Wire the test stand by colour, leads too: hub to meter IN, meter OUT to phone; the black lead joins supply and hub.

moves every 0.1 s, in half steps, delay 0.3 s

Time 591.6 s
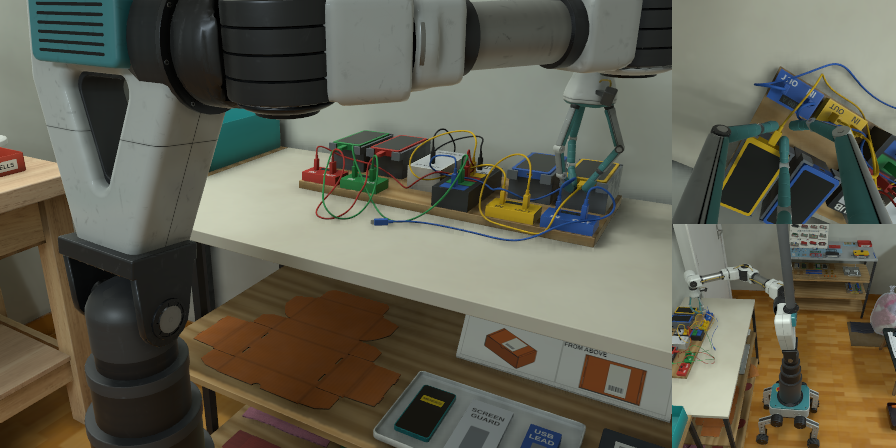C521 R607581507500600500416500554019t500484699i514508700m487508700e578508419

hold
hold
hold
R497498499502500499500m498501501
R497498499505500497500t500502500
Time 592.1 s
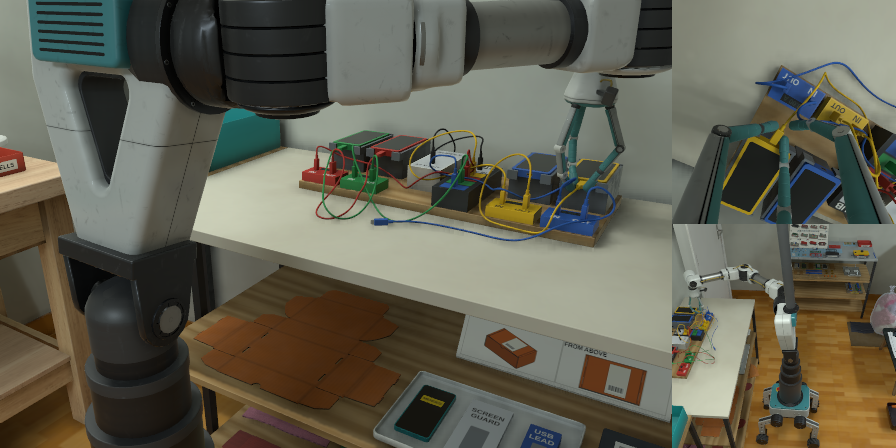C521 R608581507500600500416500554018t500484700i514508700m488507699e578508419

R497498499507500496500m497501501
R497498499506500495500
R497500499506500495500
R497500499506500495500
R499500498507500496500t500501499
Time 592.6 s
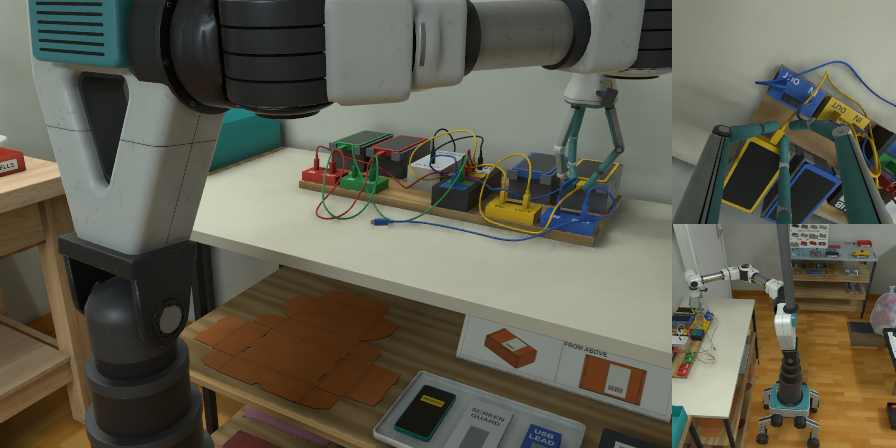C521 R608581507502600503416500554018t500485700i514508700m487508700e579508416

R499500498507500496500m496501500
R497500499507500496500
R497500499507500496500i497498500m498500501
Rt500499500i495497500
R498498501i495497500
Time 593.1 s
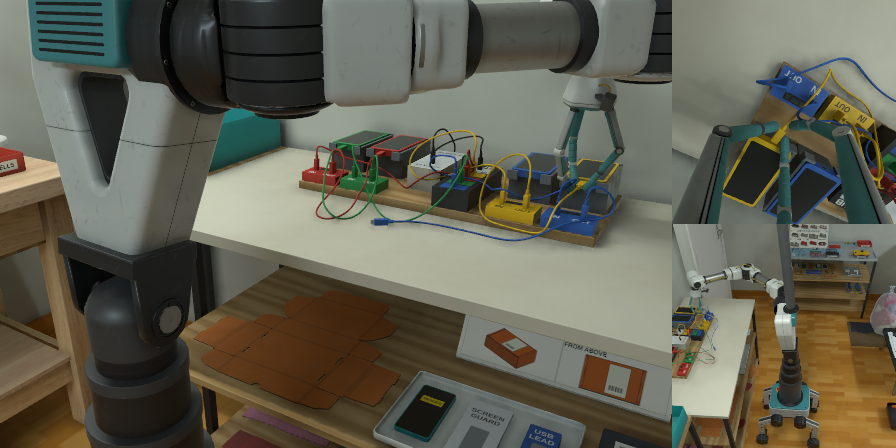C521 R608581507505600508416500554017t500485699i514508700m488508699e580509412

Ri494497499m498501500
Ri494497499
hold
Rt500503499i496497498m503498499
Rt500508497i489494495m510494497
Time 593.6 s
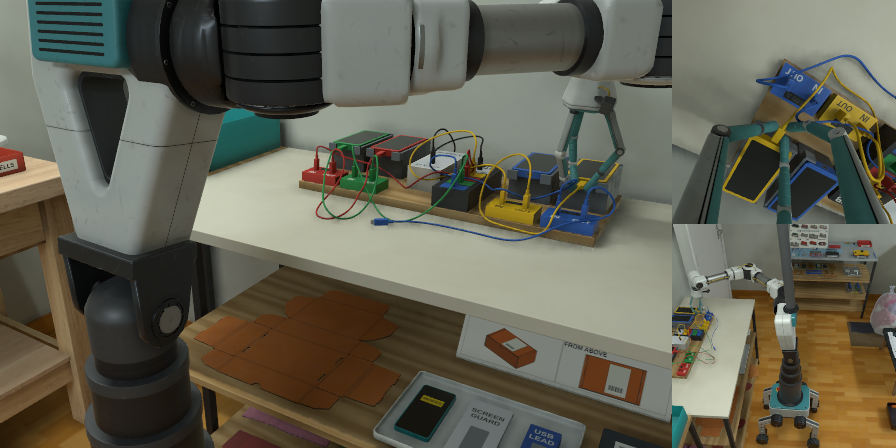C521 R608581508506599511416500554014t500484699i508505700m488508699e580509410

Rt500513496i483490492m516490494
Rt500513496i483490492m514490494
R500496500t500513496i483490492
Rm511491495
hold
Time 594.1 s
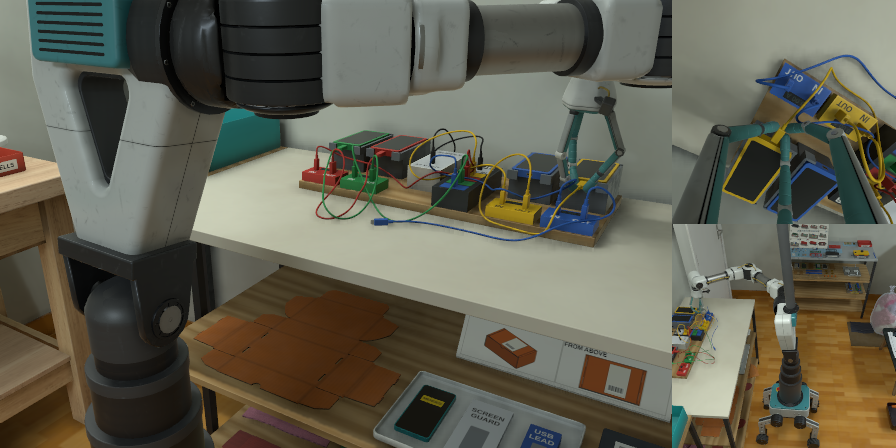C521 R608582507506599511416500554007t500486698i506504699m495506697e580509410

hold
R499496503498500501500t500516494i478487489m515487492
R502494504496498502500t500518493i477486488m516487491
R503494505495496503500t500518494
R503492505495496503500m516486492
R503492505495496503500e491492523
R504492507
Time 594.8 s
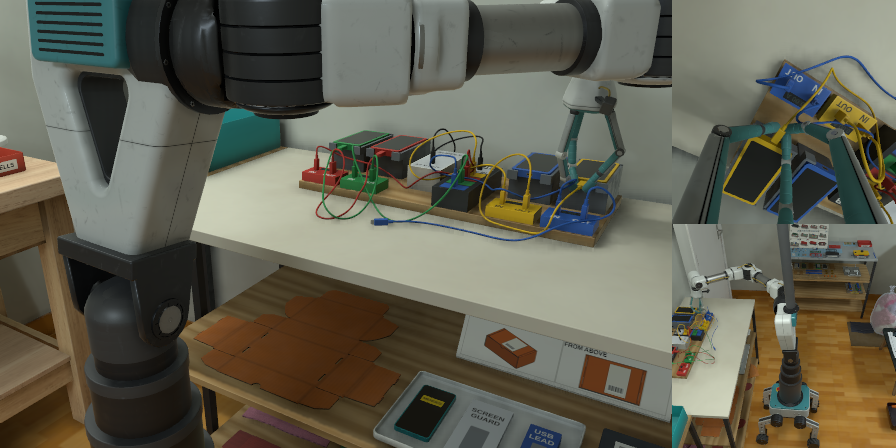C521 R608582507505599509415500553006t500487698i506504699m496507697e580509411

R503494505497498499500
R500494504
R500494504
hold
hold
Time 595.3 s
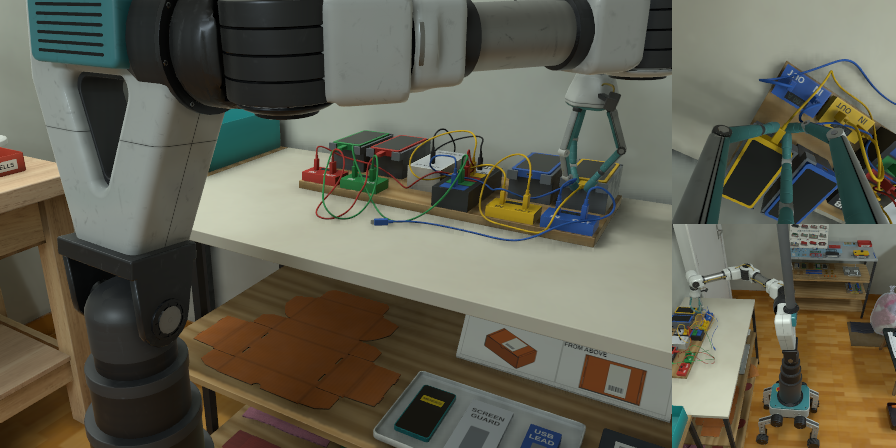C521 R609581508503600505414500551006t500487698i506503699m498506697e579508415

R501494506t500520492i473485486m517485490
Ri472484486
R502494508t500521492m518485490
R503494510
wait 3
R503494510t500521492i470483484m517484489
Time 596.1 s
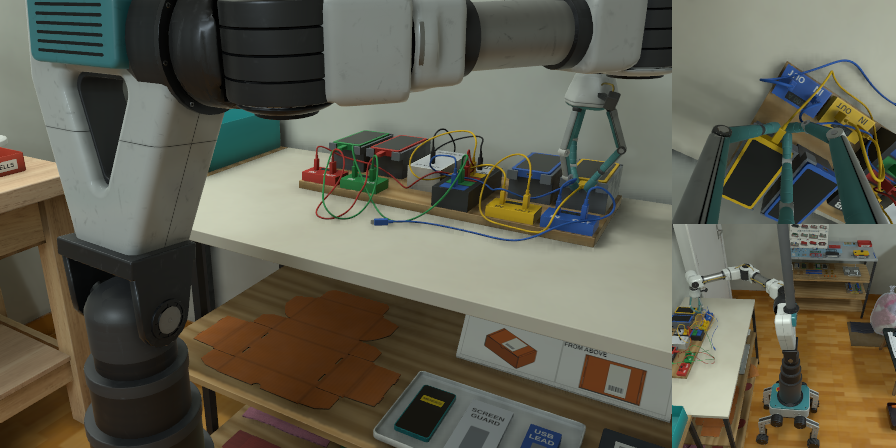C521 R609581508503600505414500551006t500487698i507503700m499507696e579508416

Rt500522492m518484489
R504494512
hold
hold
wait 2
R502494508t500521492i470484484m516484490
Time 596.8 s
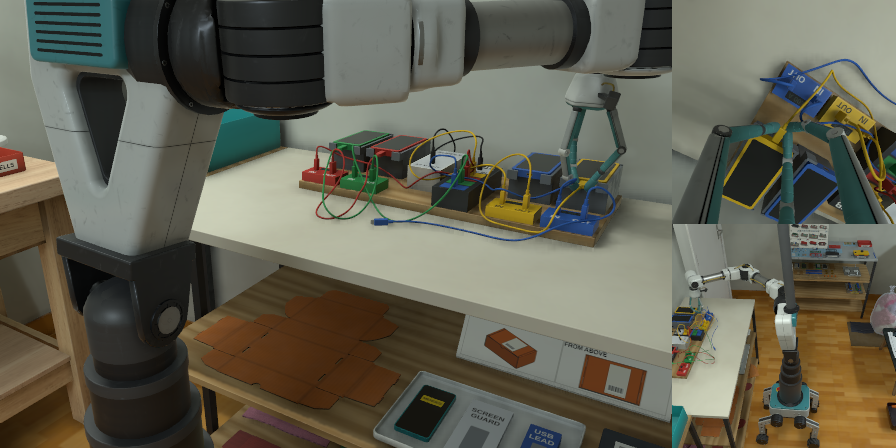C521 R609581508503600504414500551006t500487698i508503700m500507696e579508417

R499494507
R498494505t500520493i471485486m515485491
R496494502
R496494500
R496494500
R496494500
hold
